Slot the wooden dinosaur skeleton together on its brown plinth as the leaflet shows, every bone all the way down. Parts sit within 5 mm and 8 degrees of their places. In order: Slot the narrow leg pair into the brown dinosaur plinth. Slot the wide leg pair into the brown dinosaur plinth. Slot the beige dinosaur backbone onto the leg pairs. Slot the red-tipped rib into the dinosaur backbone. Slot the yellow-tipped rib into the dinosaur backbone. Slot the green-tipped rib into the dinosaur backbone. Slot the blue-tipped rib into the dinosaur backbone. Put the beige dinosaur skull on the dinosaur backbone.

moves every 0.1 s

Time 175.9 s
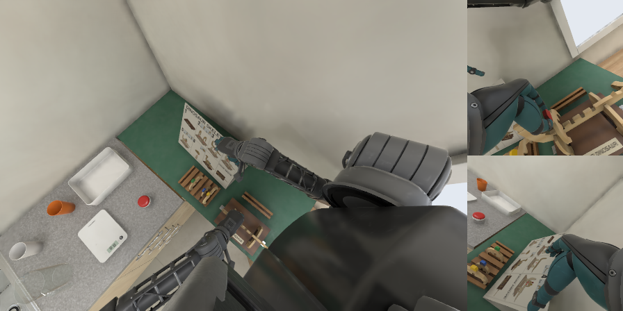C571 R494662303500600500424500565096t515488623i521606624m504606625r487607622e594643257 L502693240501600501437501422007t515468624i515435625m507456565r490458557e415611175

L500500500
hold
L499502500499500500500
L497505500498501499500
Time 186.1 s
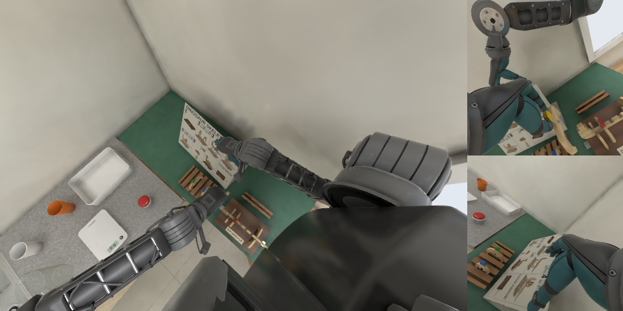C571 R495663303500600500424500565096t515488623i521606624m504606625r487607622e594643257 L488661257500600501437501423009t515471624i516438625m506456565r490458557e404580188

L538506472e506532500
L534518470e509539496
L529528470500500499500e511541491
L522536471
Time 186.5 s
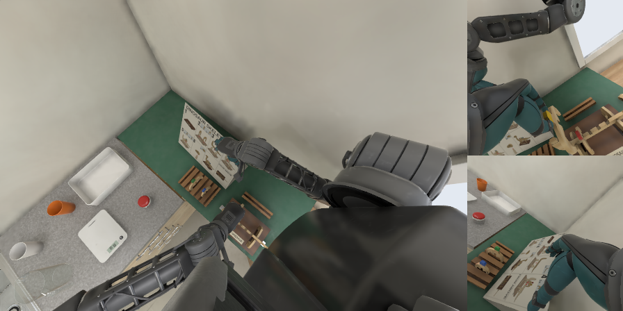C571 R494662303500600500424500565096t515488623i521606624m504606625r487607622e594643257 L502668245501600501437501423009t515471624i516438625m506456565r490458557e408595186

L516542474
L510543480
L507542485
L503535491e510518492
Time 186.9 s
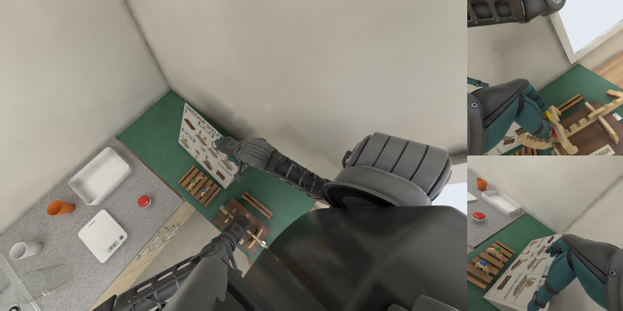C571 R494663303500600500424500565096t515488623i521606624m504606625r487607622e594643257 L508686236501600500437501423009t515471624i516438625m506456565r490458557e414609179

L501525496e506511497
L499513500e503505499
L500505500e502502500
L500501500e501500500
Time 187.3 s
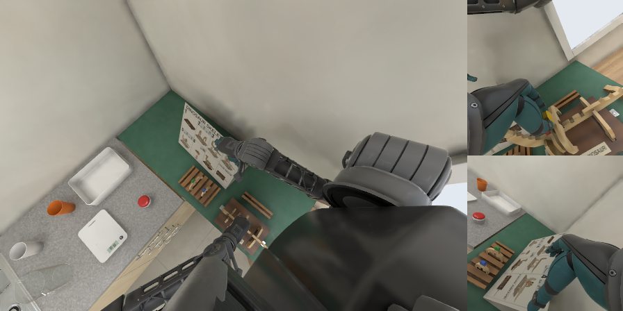C571 R494662303500600500424500565096t515488623i521606624m504606625r487607622e594643257 L508693234501600500437501423009t515471624i516438625m506456565r490458557e415612178

hold
hold
L500501501499499500500
L501502502498499500500
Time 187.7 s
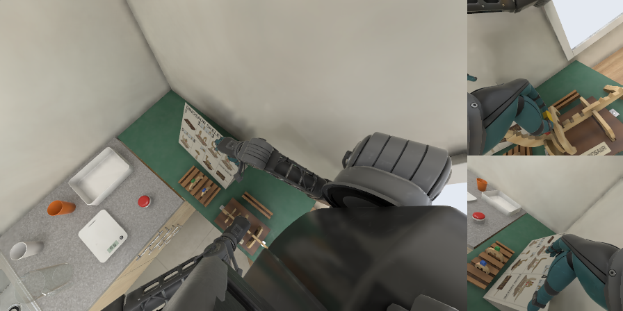C571 R494663303500600500424500565096t515488623i521606624m504606625r487607622e594643257 L508694234501600500437501422009t515471624i516438625m506456565r490458557e416613178

L501504502498499500500
L500506501
L500509500
L500512500
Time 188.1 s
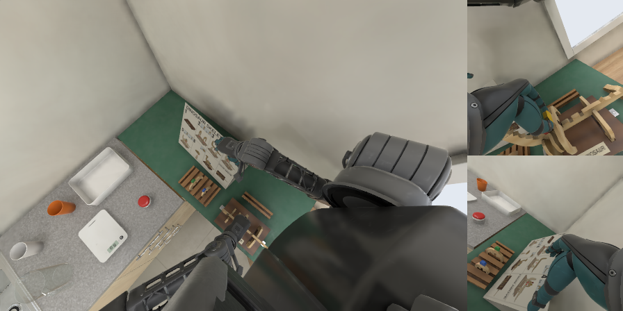C571 R495663303500600500424500565096t515488623i521606624m504606625r487607622e594643257 L508696235501600498438499422009t515471624i516438625m506456565r490458557e417614179

L500514500
L500514500
L500514500
L500514500
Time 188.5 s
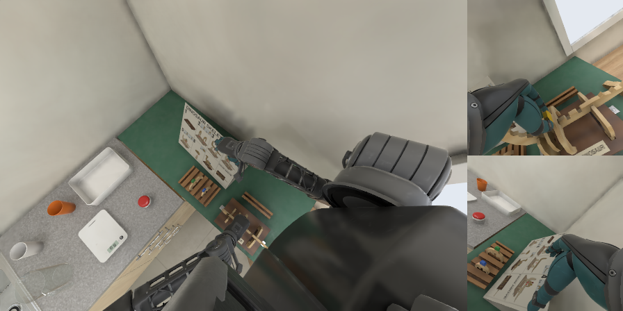C571 R495663303500600500424500565096t515488623i521606624m504606625r487607622e594643257 L508702235501600498438499422009t515471624i516438625m506456565r490458557e419617179

L500509500
hold
hold
L500501500t501494499i500505499
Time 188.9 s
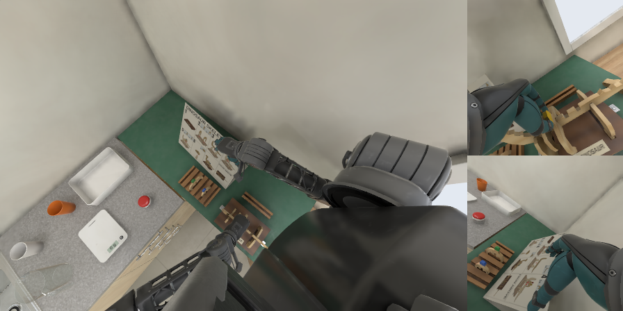C571 R494663303500600500424500565096t515488623i521606624m504606625r487607622e594643257 L508705235501600498438499422009t515471624i516438625m506456565r490458557e419618178

Lt500497499i500502499
Lt500501500i500499500
Lt500503500i500497500
Lt500505500i500496500
Lt500509500i500491500m500501503r500501503
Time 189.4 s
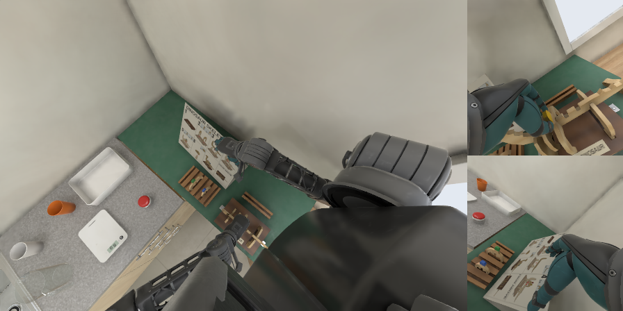C571 R495663303500600500424500565096t515488623i521606624m504606625r487607622e594643257 L508705235501600498438499422013t515473624i515435625m506456565r490458557e419618178

Lt501506500m500502504r500501505
Lm500501507r500501505
Lm500500506r500501505
Lm500499505r500501504
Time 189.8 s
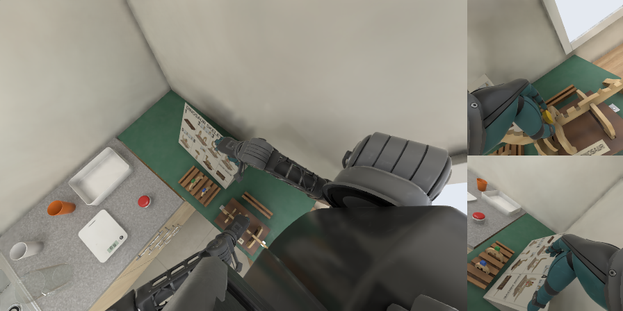C571 R495663303500600500424500565096t515488623i521606624m504606625r487607622e594643257 L508705235501600498438499422022t515479624i515427625m506457571r490459563e419618178

hold
hold
L500493500r500500501e496496503
L499485500e494492504
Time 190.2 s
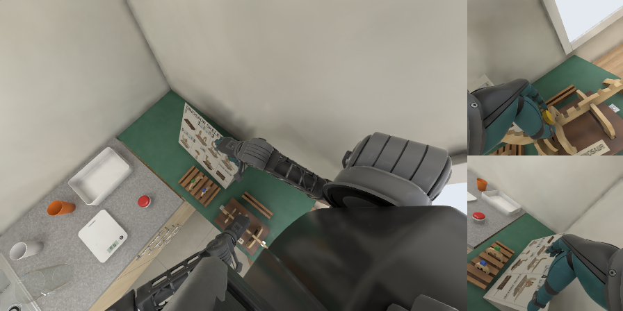C571 R495663303500600500424500565096t515488623i521606624m504606625r487607622e594643257 L508705235501600498438499422023t515480624i515427625m506457574r490460565e419617179

L497474502e491486504
L493467505e488480505
L485463512
L477463519
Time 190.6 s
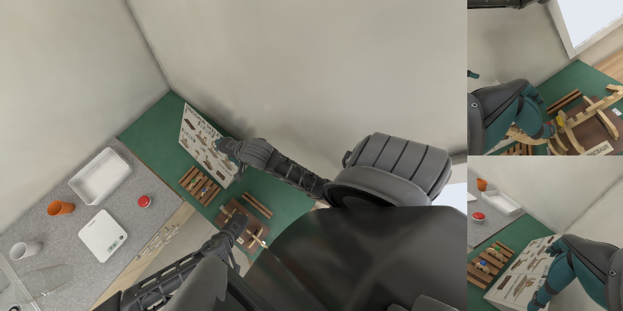C571 R495663303500600500424500565096t515488623i521606624m504606625r487607622e594643257 L505691238501600498438499422023t515480624i515427625m506457574r490460566e414609181

L469469525
L465478529
L462488532e489461517
L461497533e492464519
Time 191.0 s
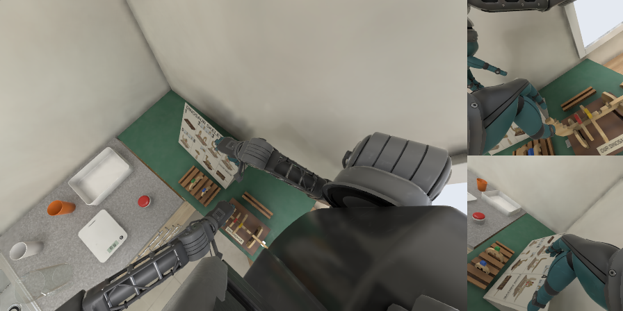C571 R494663303500600500424500565096t515488623i521606624m504606625r487607622e594643257 L492681248501600498438499422023t515480624i515427625m506457574r490460566e407592186

L461506533e497471521
L461514532501500501500e501477524
L463519532e505481529
L465523531500501500500e509484534
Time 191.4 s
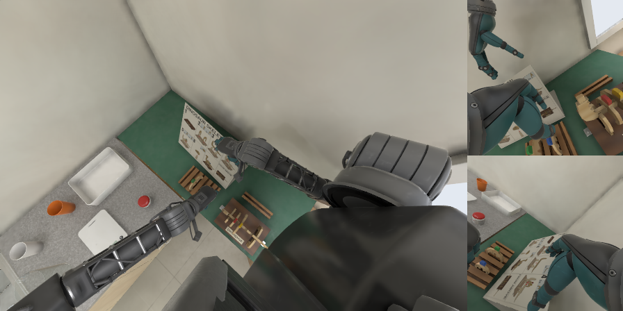C571 R494663303500600500424500565096t515488623i521606624m504606625r487607622e594643257 L474686263500600499438500422023t515480624i515427625m506457574r490460566e407581196

L466525531e514486540
L467525530e518487542
L474519523e518490535
Re500500500 L482513516
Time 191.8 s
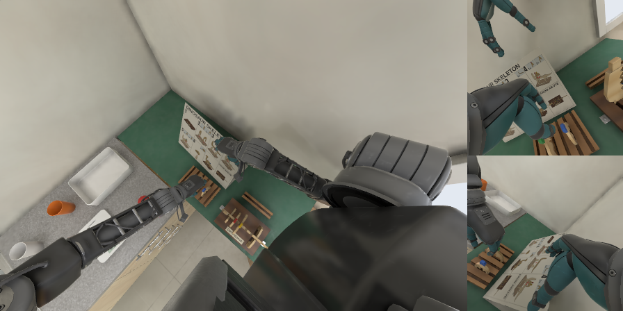C571 R495663303500600500424500565096t515488623i521606624m504606625r487607622e593644257 L460695276501600499437500422023t515480624i515427625m506457574r490460566e414575214

L487511512e510502514
L487510514e504509503
L486514512e504515503
L481516517501499501500e506518505
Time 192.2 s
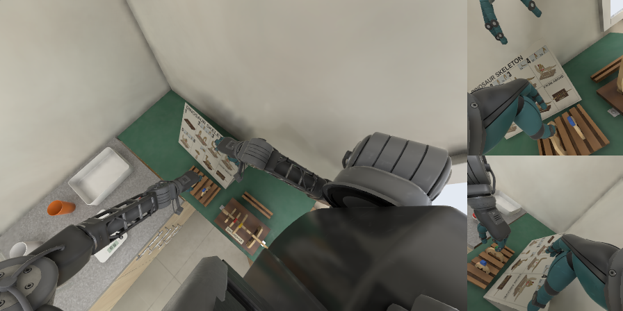C571 R495663303500600500424500565096t515488623i521606624m504606625r487607622e594643257 L455700280501600499437500422023t515480624i515427625m506457574r490460566e418578218

L477521521e509524506
L483522515e509525504
L491517508e506521501
L497510503
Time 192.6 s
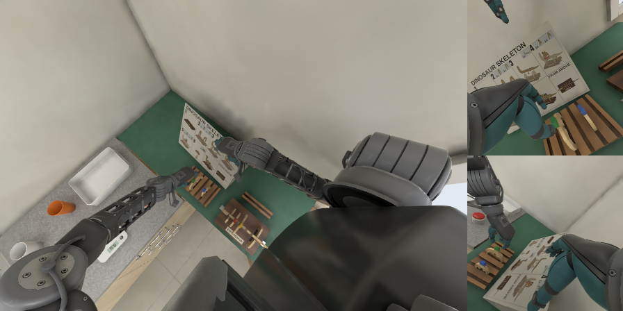C571 R495663303500600500424500565096t515488623i521606624m504606625r487607622e594643257 L447709287500600500437500422023t515480624i515427625m506457574r490460566e421587220

L499504501500500500500
hold
hold
L501505499
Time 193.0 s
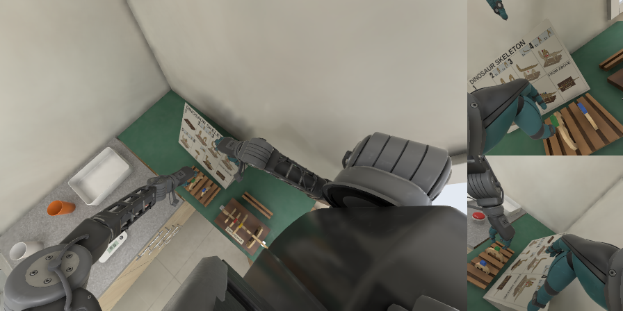C571 R495663303500600500424500565096t515488623i521606624m504606625r487607622e594643257 L447710288500600500437500422023t515480624i515427625m506457574r490460566e422588220

L500511499500501500500
L501514500
L500513500e504515497
L500512500e503515495
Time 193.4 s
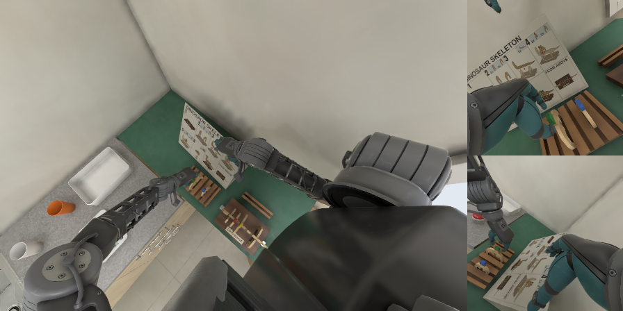C571 R494663303500600500424500565096t515488623i521606624m504606625r487607622e594643257 L447714288500600499436500423023t515480624i515427625m506457574r490460566e423594220

L500510500
L500506501
L500502500
hold
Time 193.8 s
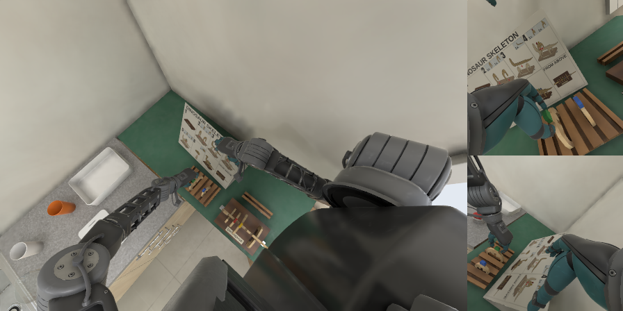C571 R494663303500600500424500565096t515488623i521606624m504606625r487607622e594643257 L447718288500600499437500423023t515480624i515427625m506457574r490460566e424597219

hold
Lt500495500i500505500
hold
Li500505500
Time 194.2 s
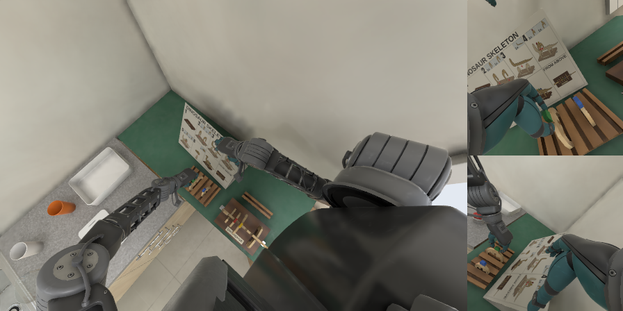C571 R495663303500600500424500565096t515488623i521606624m504606625r487607622e594643257 L447718288500600499437500423017t516475624i516431625m506457574r490460566e424597219

Lt500496500i500505500
Lt500496500i500505500
Li500505500
Lt499496500i500505500
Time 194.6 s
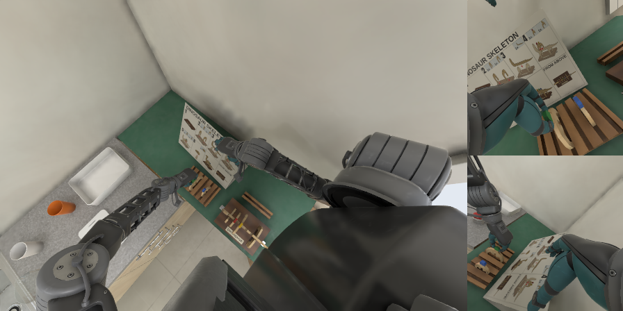C571 R495663303500600500424500565096t515488623i521606624m504606625r487607622e594643257 L447718288500600499437500423011t516472624i516436626m506457574r490460566e424597219

Lt499496500i500505500
Lt500499500i500502500
Lt501495498i501506498m500500499r500500499
Lt501493498i501508497m500500497r500500497
Lt501491498i501509498
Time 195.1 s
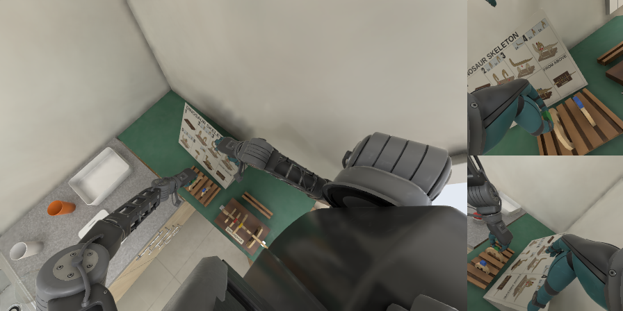C571 R495663303500600500424500565096t515488623i521606624m504606625r487607622e594643257 L447718288500600499437500423009t515471624i516438625m506456573r490460565e424597219

Li501508498m500500497r500500497
Lm500500497r500500497
Lm500500497
L500499500m500500497r500500497
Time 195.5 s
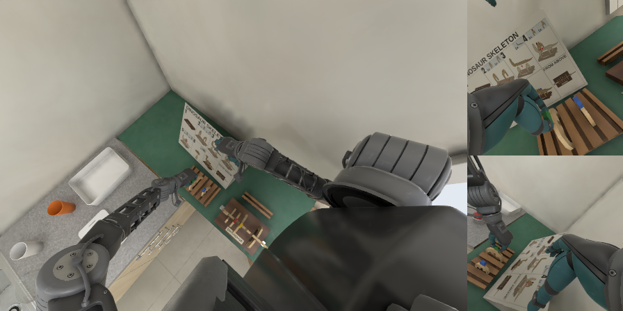C571 R495663303500600500424500565096t515488623i521606624m504606625r487607622e594643257 L447718288500600499437500423009t515471625i516438626m506456569r490460561e424597219

L500493500
L500484500m500500497r500499498e490488494
L500471497e484477492
L501461492
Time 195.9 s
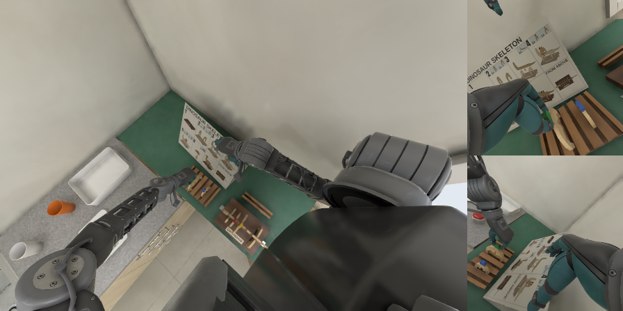C571 R495663303500600500424500565096t515488623i521606624m504606625r487607622e594643257 L447713287500600500437500423009t515471625i516438626m507456566r490459559e420591217

L504455484m500499499r500499499
L508454475
L513455470
L518457470
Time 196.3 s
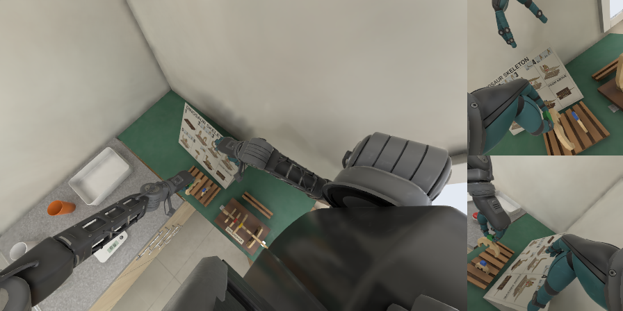C571 R494663303500600500424500565096t515488623i521606624m504606625r487607622e594643257 L451691278500600500437500423009t515471625i516438626m507455565r490458558e412571211

L524460470500500499500
L529462471
L535465473
L539468476
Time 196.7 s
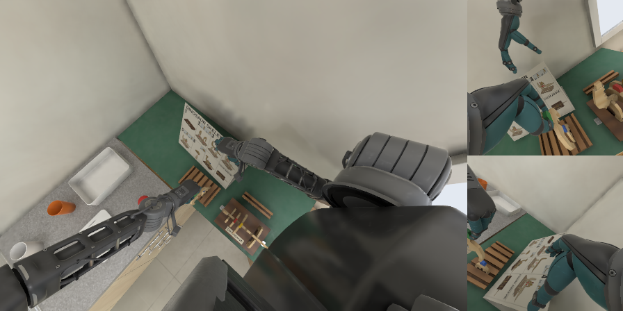C571 R494663303500600500424500565096t515488623i521606624m504606625r487607622e594643257 L461677267500600501437501422009t515471625i516438626m507455565r490458558e410556205

L543472478
L546476479
L548482479
L549488477
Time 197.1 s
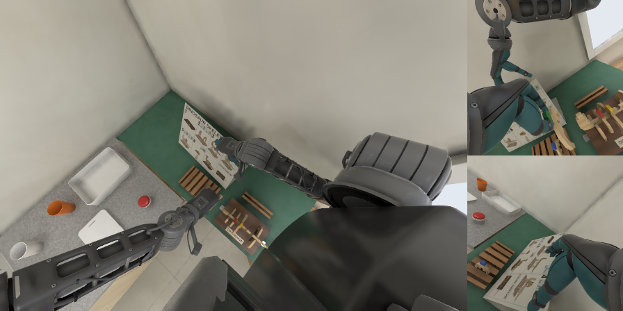C571 R494663303500600500424500565096t515488623i521606624m504606625r487607622e594643257 L482664256500600500437500422009t515471625i516438626m507455565r490458558e413549208

L549496474
L547503472e500535512
L543512470e497554506
L538521468501500499500e497568498
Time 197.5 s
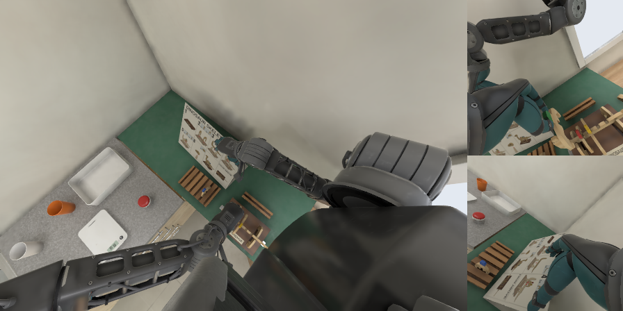C571 R494662303500600500424500565096t515488623i521606624m504606625r487607622e594643257 L502665244500600500437500422009t515471625i516438626m507455565r490458558e414563213

L531531468e502571494
L524539470e507567491
L516544478e505564478
L509544485e503559464
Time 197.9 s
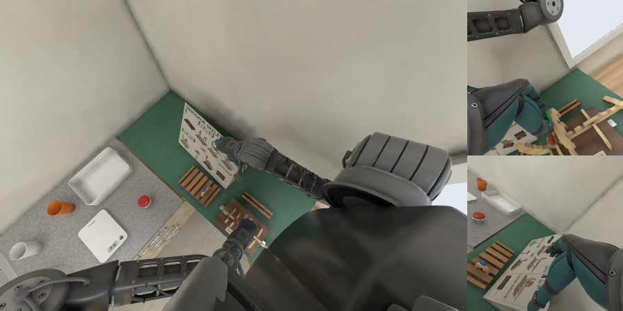C571 R495663303500600500424500565096t515488623i521606624m504606625r487607622e594643257 L513681232501600501437501423009t515471625i516438626m507455565r490458558e415592208

L504537491e503545464
L501526496e504529473
L500513499e502514486
Le501505495
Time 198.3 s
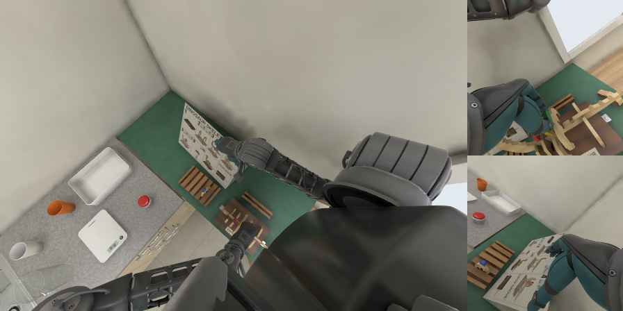C571 R495663303500600500424500565096t515488623i521606624m504606625r487607622e594643257 L514693229501600501437501423009t515471625i516438626m507455565r490458558e416606197

L500500501
hold
hold
L500502501
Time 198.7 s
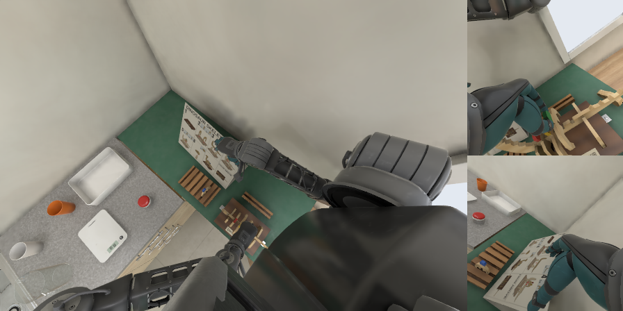C571 R495662303500600500424500565096t515488623i521606624m504606625r487607622e594643257 L514693230501600501437501423009t515471625i516438626m507455565r490458558e416606196

L500504501499500500500e501505494
L500506501e502508490
L500507500e502509490
L500510500e503510490
